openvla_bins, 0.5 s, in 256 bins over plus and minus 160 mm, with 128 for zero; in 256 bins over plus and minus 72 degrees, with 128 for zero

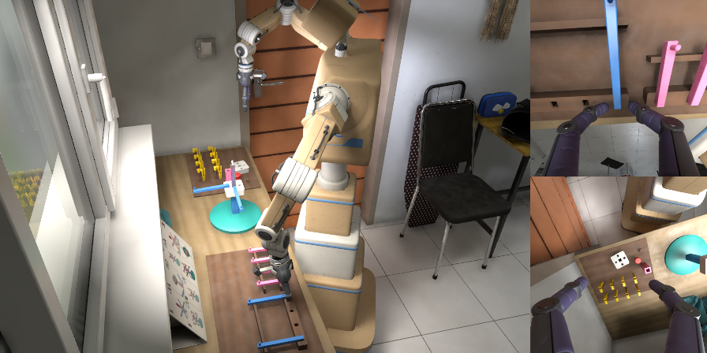R -78 -316 1925, 1 83 56, -9 56 -82, 90, tips 0 -53 146, 0 53 147. L 68 370 1439, 16 79 59, -20 -56 81, 27, tips 0 22 146, 0 -22 146. Base. Camera 1177, -1 -82 -57

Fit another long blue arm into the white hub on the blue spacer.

128 128 128 128 128 128 183 128 128 128 128 128 128 129 132 131 128 128 128 55 128 128 128 128 128 128 128 128 128
